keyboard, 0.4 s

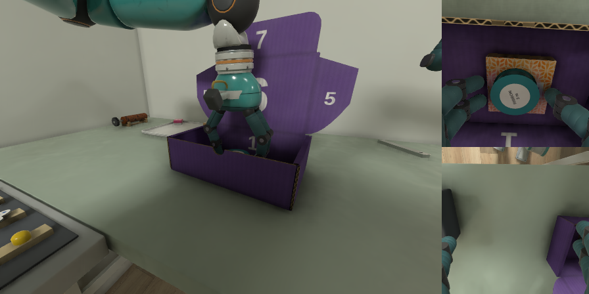R 220 -12 95, -15 98 9, -92 -17 36, 126, tips 0 -75 145, 12 74 147, -12 73 147. L 30 126 309, 6 99 9, -85 0 53, 65, tips 0 41 146, 12 -42 146, -12 -40 147. Base. Head 46 20. Camera 962, 0 34 94, 100 0 0

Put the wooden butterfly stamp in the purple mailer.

L> r10 z3 index 0 2 0
